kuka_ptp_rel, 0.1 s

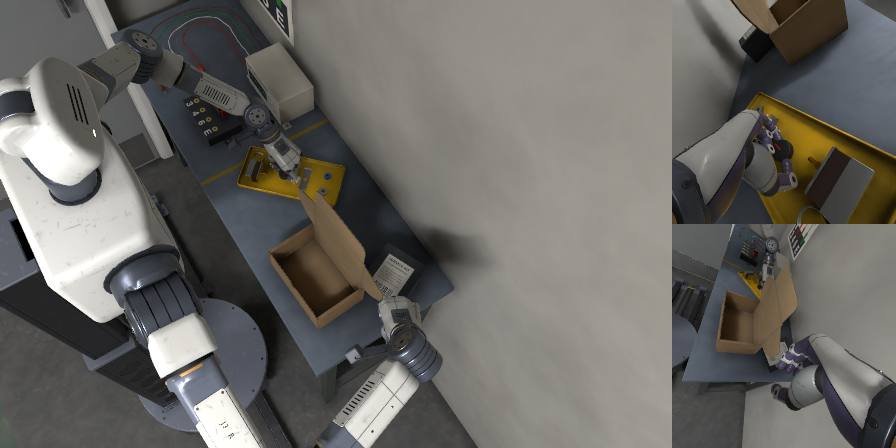R joints -10 74 7 109 102 -67 -53, 420 -383 1073, 0 0 -100, 46 89 0, 24, tips 15 27 124, 21 66 125, 5 66 125, -12 67 122, -27 69 109. L joints 48 43 -90 75 108 -29 -66, 488 190 799, 0 0 -100, -30 95 0, 15, tips 17 -25 106, 17 -67 107, 6 -43 68, -10 -40 61, -21 -40 55. Torso joints 861. Base. Camera 147 -582 2230, 24 35 -90, 84 -54 2

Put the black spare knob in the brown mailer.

R: PTP_REL {A1 -0.05, A2 -0.01, A3 0.06, A4 -0.01, A5 0.01, A6 -0.01, A7 -0.02}
R: GRIP(24.1)
L: PTP_REL {A1 0.02, A2 0.01, A3 -0.03, A4 0.03, A5 -0.03, A6 0.02, A7 0.05}
L: GRIP(0.4)
L: SET_little({little_x -0.5, little_y 0.2, little_z -1.5})
